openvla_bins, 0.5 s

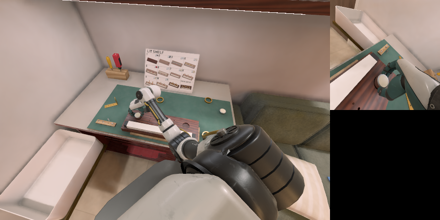R -180 30 781, -4 61 79, -100 -5 -1, 36, tips 15 20 124, 24 71 125, 7 71 125, -10 43 56, -22 42 51. Base. Head -38 52. Camera 711, 0 -61 -79

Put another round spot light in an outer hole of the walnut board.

128 132 132 128 128 128 56 128 128 128 128 128 128 128 128 128 128 128 128 128 128 128 128 128 128 128 128
